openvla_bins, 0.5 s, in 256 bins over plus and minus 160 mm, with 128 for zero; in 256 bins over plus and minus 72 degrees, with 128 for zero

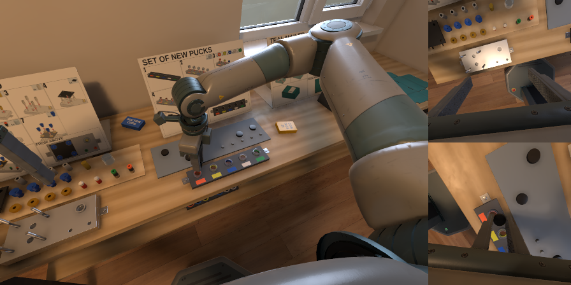R -53 68 601, 0 65 76, 19 -75 63, 28. L -381 79 329, 0 65 76, 96 -22 19, 128. Camera 1317, 0 -65 -76

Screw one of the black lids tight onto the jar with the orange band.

128 137 130 128 127 126 34 128 128 128 128 128 128 255
